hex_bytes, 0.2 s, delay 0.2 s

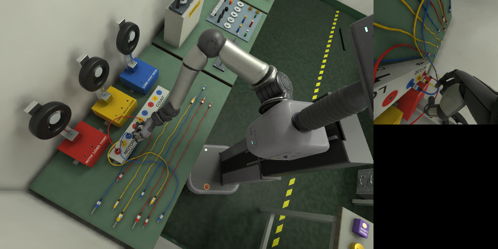R -105 778 256, -85 51 14, -16 0 -99, 13, tips 13 21 90, 14 58 92, 5 36 60, -8 34 54. Base. Camera 891, 16 92 36, 99 -17 0

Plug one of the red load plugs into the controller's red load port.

89570C7598559406A7D5880080080080080080080180C806800800800800800800
